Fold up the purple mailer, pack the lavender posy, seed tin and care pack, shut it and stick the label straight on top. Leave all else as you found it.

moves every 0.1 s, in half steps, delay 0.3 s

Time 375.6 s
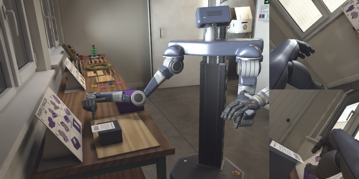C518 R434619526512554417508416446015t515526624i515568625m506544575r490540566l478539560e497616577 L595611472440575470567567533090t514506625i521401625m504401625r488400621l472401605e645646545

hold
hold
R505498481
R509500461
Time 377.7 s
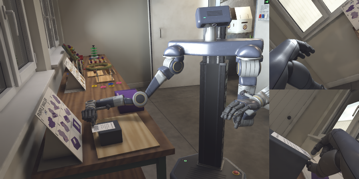C518 R436626511512554417508416446007t515531624i515562625m506544574r490541566l478539560e499616572 L595611472440575470567567533090t514506625i521401625m504401625r488400621l472401605e645646545

Rt500504500i501495500
Rt500504500i501495500
Rt500504500i500498500
Rt500501500i500498499
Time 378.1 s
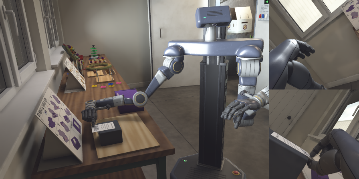C518 R436626511512554417508416446000t515537624i516556626m506544574r490541566l478539560e499616572 L595611472440575470567567533090t514506625i521401625m504401625r488400621l472401605e645646545

Rt501504498i501492497m500500499r500500499l501500499
Rt501509496i502487495m500500497r500500497l501500497
Rt501513495i503484494
Rt501511496i503484494m500500497r500500497l501500497
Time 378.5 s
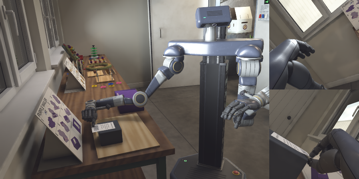C518 R436626511512554417508416446000t515538625i516555626m506544574r490541566l478539560e499616572 L595611472440575470567567533090t514506625i521401625m504401625r488400621l472401605e645646545

Rm500500497r500500497l501500498
Ri502485494m500500497l501500498
Rm500500497r500500497l500500498
R504500501m500500497l500500498
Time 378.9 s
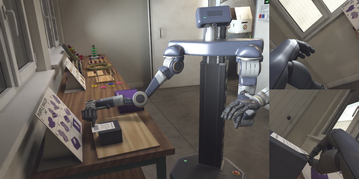C518 R436625511512554417508416447000t515541623i517553626m506544571r490540563l479539556e499616572 L595611472440575470567567533090t514506625i521401625m504401625r488400621l472401605e645646545

R507488504m500500497r500501497l500500498
R512474508m500500497r500501497l500501498
R522458512
R527448516m500501497r499501498l500501499
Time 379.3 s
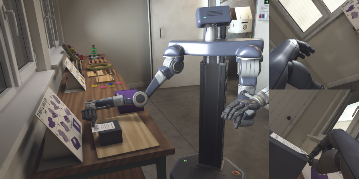C518 R436625511512554417508416446000t515541623i517553626m506544567r490540560l479539554e499616572 L595611472440575470567567533090t514506625i521401625m504401625r488400621l472401605e645646545

R528442518
R530440519
R533432515500498500500t504510497r500502499l500501499
R543430510500496500500
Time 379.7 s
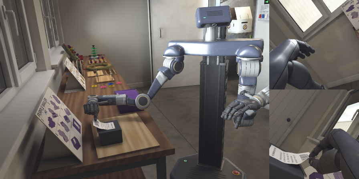C518 R440616513512554417508416446000t513542623i517551625m506544564r490541557l479541552e503619569 L595611472440575470567567533090t514506625i521401625m504401625r488400621l472401605e645646545

R564448501498490499500
R588472491498484499500
R599488486498482499500
R599492486498480499500e548536501
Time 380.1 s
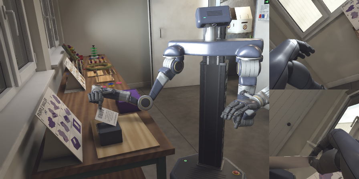C518 R451601515515554417510416447000t514541623i517551625m506545563r490543556l478542551e508622566 L595611472440575470567567533090t514506625i521401625m504401625r488400621l472401605e645646545

R600492484498480499500e546536507
R600494484497480497500t505510496i502488495
R600496484497480497500
R600496484498480499500
